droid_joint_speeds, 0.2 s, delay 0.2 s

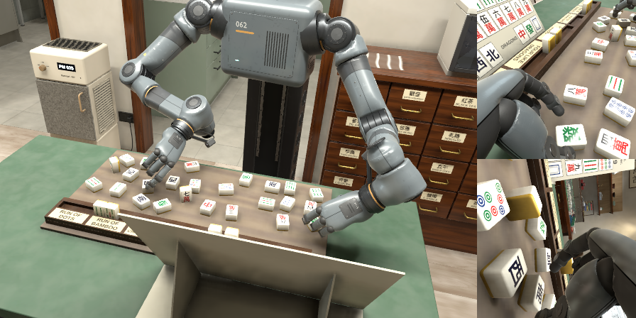R joints 30 43 -63 115 -17 -83 42, 560 -141 53, 39 -57 -73, 90 38 19, 33, tips 17 12 124, 26 79 125, 6 44 74, -13 40 66. L joints 21 36 6 86 78 -99 -15, 533 306 48, -43 -38 -82, -77 62 11, 25, tips 17 -18 123, 26 -74 125, 6 -44 74, -13 -40 67. Torso joints 613. Base. Camera 1302 377 675, -79 -29 -53, -37 93 5

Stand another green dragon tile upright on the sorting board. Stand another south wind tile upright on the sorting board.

[-0.02, -0.02, -0.03, -0.07, -0.05, 0.05, 0.04, 0.83, 0.002, 0.012, 0.001, -0.003, -0.020, -0.002, 0.000, 0.000, 0.000, 0.000, 0.000, 0.000, -0.03, -0.02, -0.02, -0.03, -0.03, 0.07, -0.09, 0.91, 0.005, -0.011, -0.002, 0.000, 0.018, -0.002, 0.000, 0.000, -0.005, 0.000, 0.000, -0.008, 0.000, 0.000, 0.000, 0.00]
